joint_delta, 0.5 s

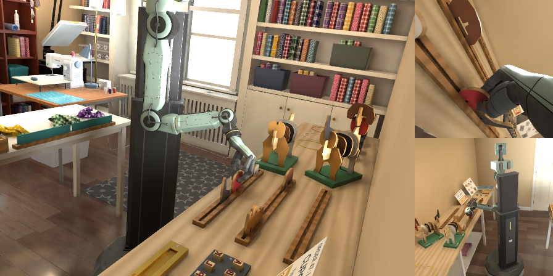R joints -69 -8 114 -35 -75 6, 345 340 74, 40 -30 -87, 60 80 0, 5, tips 20 41 149, 31 65 150, 8 66 150, -13 48 79. Torso joints 765. Base. Camera 1537 -10 632, -94 16 -31, 13 99 11

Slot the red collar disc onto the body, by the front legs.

R493505538504464477495t503527490i497486494m499489494r500500493 B500500500
